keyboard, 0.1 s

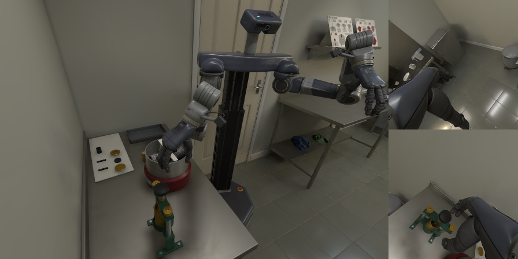R -40 392 465, 0 100 -1, -83 -1 -56, 60, tips 15 9 124, 23 84 125, 6 84 125, -10 39 64, -21 39 58. L 608 236 638, 0 100 0, -12 0 99, 96, tips 15 12 123, 21 -106 124, 4 -106 125, -13 -107 122, -28 -104 102. Base. Camera 734, 2 49 87, 100 -4 0

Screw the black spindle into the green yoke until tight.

R> d17 f5 w9 e1 ring 0 0 1
